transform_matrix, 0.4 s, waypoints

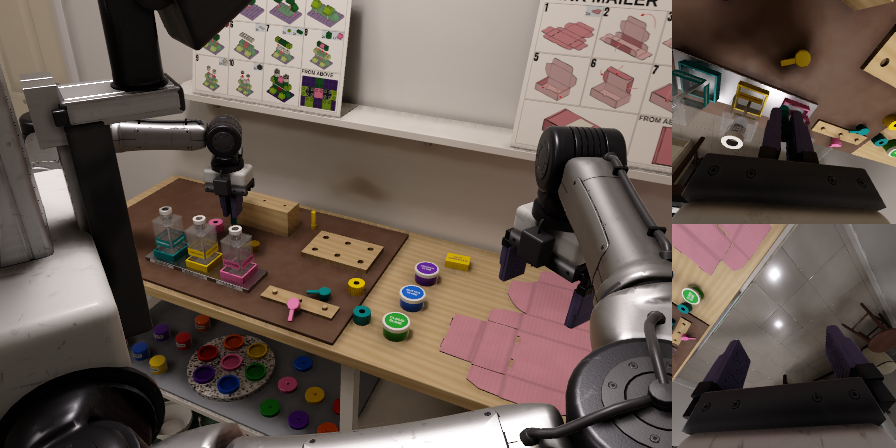R 560 -187 327, 0 0 -100, 0 -100 0, 94. L 401 510 149, 1 0 -100, 73 -68 1, 11. Base. Camera 70 -513 728, 44 74 -51, 87 -50 1
right matrix: 1.000 0.000 0.000 0.560 0.000 -1.000 0.000 -0.187 0.000 0.000 -1.000 0.327; gripper: 0.094
left matrix: 0.681 0.733 0.008 0.401 0.733 -0.681 -0.002 0.510 0.004 0.008 -1.000 0.149; gripper: 0.011
base: 0.000 0.000 0.000

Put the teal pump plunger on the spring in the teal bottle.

left matrix: 0.699 0.715 0.004 0.308 0.715 -0.699 0.000 0.573 0.003 0.003 -1.000 0.188; gripper: 0.000
